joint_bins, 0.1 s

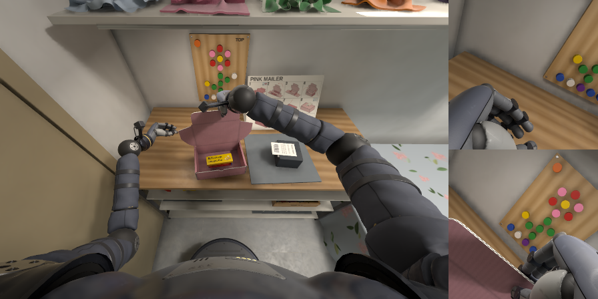R joints 67 21 -68 100 28 -75 55, 616 8 1050, 25 7 -97, 93 27 26, 0, tips 15 40 124, 21 53 125, 4 51 125, -13 50 122, -28 51 110. L joints 13 12 9 92 48 -49 33, 638 243 928, 42 -78 -47, -88 -48 0, 10, tips 15 -34 124, 21 -60 125, 4 -60 125, -13 -60 122, -27 -62 109. Torso joints 745. Base. Head 0 53. Camera 125 0 1449, 61 0 -80, 0 -100 0

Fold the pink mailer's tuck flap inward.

121 132 126 138 109 133 137 0 128 128 128 128 128 128 128 128 128 128 128 128 128 128 128 128 128 128 128 128 128 128 28 128 128 128 128 128 128 128 128 128 128 128 128 128 128 128 128 128 128 128 128 128
